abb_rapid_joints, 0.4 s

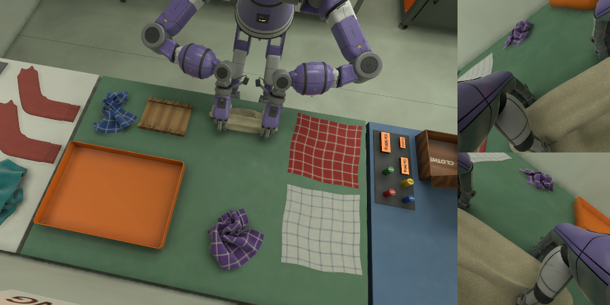R joints 86 41 -83 121 25 -81 82, 472 -79 15, 0 3 -100, 100 0 0, 59, tips 15 3 124, 21 79 126, 4 74 126, -13 50 123. L joints 93 43 -91 122 27 -78 86, 471 88 15, -1 -3 -100, -100 0 1, 55, tips 15 -1 124, 21 -72 125, 4 -71 126, -13 -54 122. Torso joints 399. Base. Camera 992 16 971, -37 -5 -93, -18 98 2
T_ROB_R: MoveAbsJ [85.9,41.4,-83.3,121.3,25.2,-81.4,82.3], vmax, fine, tool0;
T_ROB_R: g_MoveTo 58.7;
T_ROB_R: Set_thumb [15.0,2.8,124.0];
T_ROB_R: Set_index [20.8,78.6,125.8];
T_ROB_R: Set_middle [3.6,74.4,125.6];
T_ROB_R: Set_ring [-12.8,50.2,122.9];
T_ROB_L: MoveAbsJ [92.8,43.2,-91.2,121.9,27.2,-78.0,86.4], vmax, fine, tool0;
T_ROB_L: g_MoveTo 55.3;
T_ROB_L: Set_thumb [15.5,-1.1,124.1];
T_ROB_L: Set_index [21.0,-71.9,125.2];
T_ROB_L: Set_middle [3.6,-70.9,125.8];
T_ROB_L: Set_ring [-13.2,-54.3,122.3];
Set_torso [399.3];
Set_base [0.0,0.0,0.0];

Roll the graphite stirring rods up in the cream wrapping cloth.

T_ROB_R: MoveAbsJ [85.7,41.4,-83.3,121.2,25.5,-81.2,82.3], vmax, fine, tool0;
T_ROB_R: g_MoveTo 50.2;
T_ROB_R: Set_thumb [15.1,9.5,124.5];
T_ROB_R: Set_index [20.8,77.0,125.8];
T_ROB_R: Set_middle [3.6,68.4,125.5];
T_ROB_R: Set_ring [-12.7,53.2,122.0];
T_ROB_L: MoveAbsJ [92.6,43.2,-91.2,121.7,27.4,-77.8,86.4], vmax, fine, tool0;
T_ROB_L: g_MoveTo 14.4;
T_ROB_L: Set_thumb [16.5,-30.1,122.1];
T_ROB_L: Set_index [20.1,-57.5,122.0];
T_ROB_L: Set_middle [4.3,-61.8,122.7];
T_ROB_L: Set_ring [-12.2,-65.4,121.5];
Set_base [0.0,0.1,0.0];
